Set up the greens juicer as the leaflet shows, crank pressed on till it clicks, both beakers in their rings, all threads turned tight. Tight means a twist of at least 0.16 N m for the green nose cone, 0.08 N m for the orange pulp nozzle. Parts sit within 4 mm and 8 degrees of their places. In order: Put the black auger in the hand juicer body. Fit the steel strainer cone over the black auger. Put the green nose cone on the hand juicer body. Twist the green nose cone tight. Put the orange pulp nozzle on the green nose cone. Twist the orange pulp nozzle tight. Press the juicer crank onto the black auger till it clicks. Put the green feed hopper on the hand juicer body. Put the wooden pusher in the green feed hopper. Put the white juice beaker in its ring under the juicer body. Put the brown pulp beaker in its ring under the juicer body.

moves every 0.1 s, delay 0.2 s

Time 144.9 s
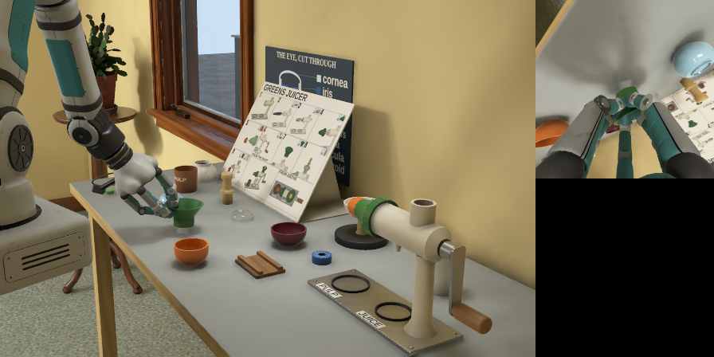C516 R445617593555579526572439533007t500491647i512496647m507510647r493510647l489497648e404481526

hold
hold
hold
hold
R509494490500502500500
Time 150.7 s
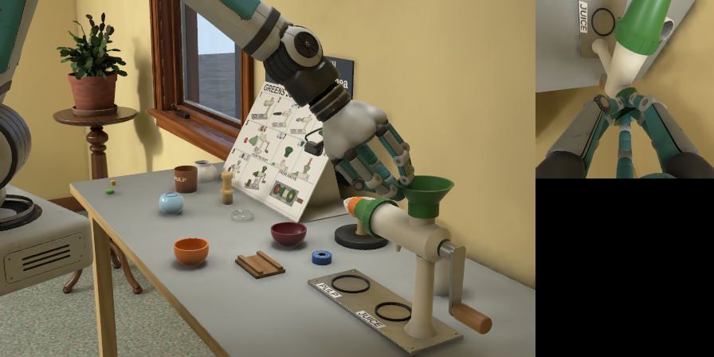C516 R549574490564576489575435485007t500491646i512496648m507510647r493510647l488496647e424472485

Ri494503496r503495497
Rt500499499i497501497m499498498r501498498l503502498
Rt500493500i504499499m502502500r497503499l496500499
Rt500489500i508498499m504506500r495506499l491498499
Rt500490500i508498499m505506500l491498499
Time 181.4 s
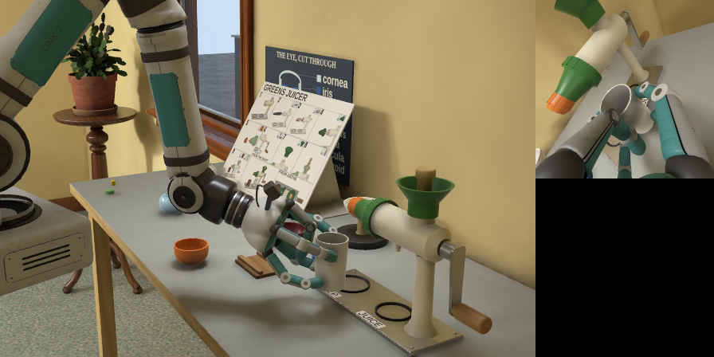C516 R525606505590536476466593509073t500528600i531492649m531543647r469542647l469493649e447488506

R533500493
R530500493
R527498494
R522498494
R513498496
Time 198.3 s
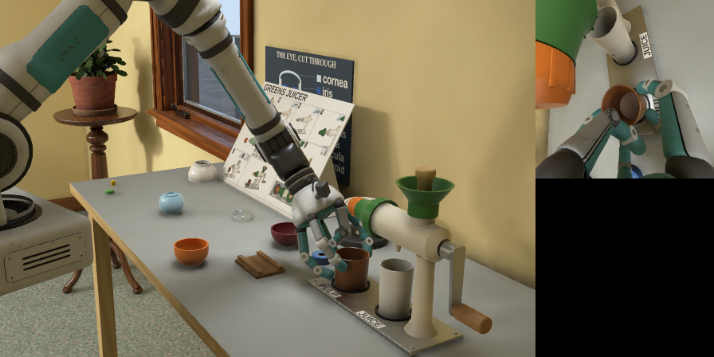C516 R536619527551575457443567548060t500528600i538489649m525535647r475535647l461489649e450495516

Ri498499498l502499498
hold
hold
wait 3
R493490505
R486479511
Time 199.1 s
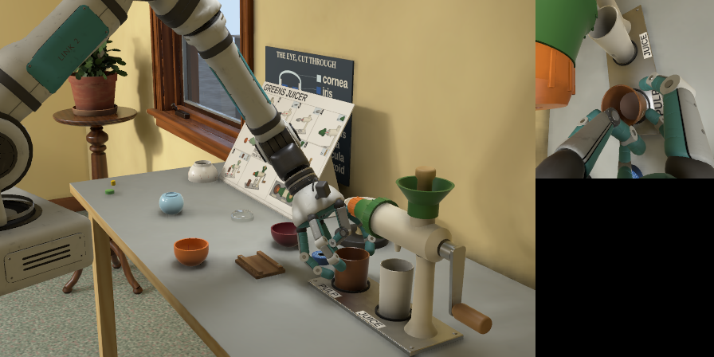C516 R536619527551575457443566548060t500528600i544486647m525535647r475535647l455486647e450495516

R480470516
R478466519500501500500
R476464520
R477465520
R481471516
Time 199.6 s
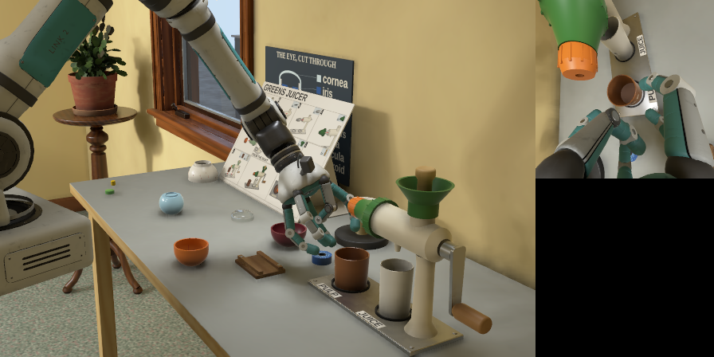C516 R528608533551575457443567548060t500528600i544486647m525535647r475535647l455486647e441488516

R487480510
R494490504
R498496501
hold
hold
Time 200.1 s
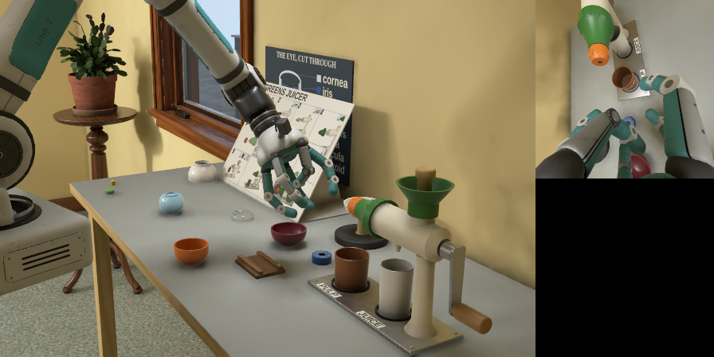C516 R520595541551575457443567548060t500528600i544486647m525535647r475535647l455486647e432482514

hold
hold
hold
hold
hold
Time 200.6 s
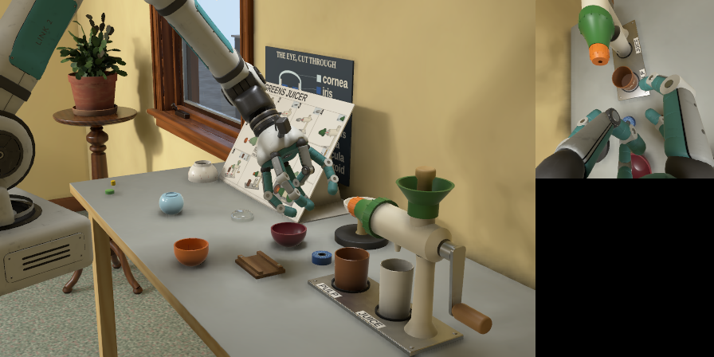C516 R520595541550575456443567548060t500528600i544486647m525535647r475535647l455486647e432482514

hold
hold
hold
hold
hold
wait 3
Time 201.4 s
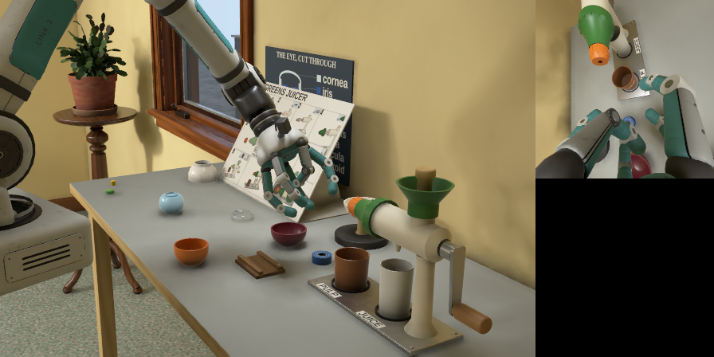C516 R520595541550575456443567548060t500528600i544486647m525535647r475535647l455486647e432482514

done
